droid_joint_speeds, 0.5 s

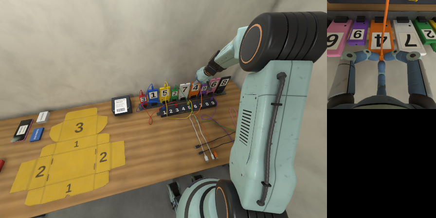R joints 20 31 96 34 23 -108, 591 -174 946, 46 2 -89, 44 86 25, 11, tips 0 -14 132, 12 7 133, -11 7 131. Torso joints 270. Base. Camera 43 192 1509, 56 -14 -82, -24 -97 0

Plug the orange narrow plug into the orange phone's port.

[-0.03, 0.04, -0.04, -0.23, 0.01, 0.23, 0.93, 0.000, -0.002, 0.002, 0.004, 0.004, 0.002, 0.000, 0.000, 0.000, 0.000, 0.000, 0.000, 0.000]
